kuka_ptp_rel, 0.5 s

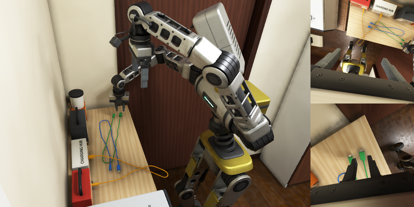R joints 89 75 -110 94 80 -75 128, 396 -469 904, -5 -17 -98, -96 28 0, 29. L joints 148 -6 -121 47 154 -109 47, 403 -14 1369, 0 0 -100, 0 -100 0, 110. Torso joints 468. Base. Camera 598 716 1777, -27 -77 -57, -95 30 5

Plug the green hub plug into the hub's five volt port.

R: PTP_REL {A1 -0.72, A2 -0.03, A3 -0.11, A4 -0.59, A5 0.05, A6 0.88, A7 0.20}
L: PTP_REL {A1 0.01, A2 -0.05, A3 0.01, A4 -0.05, A5 0.01, A6 -0.03, A7 0.01}
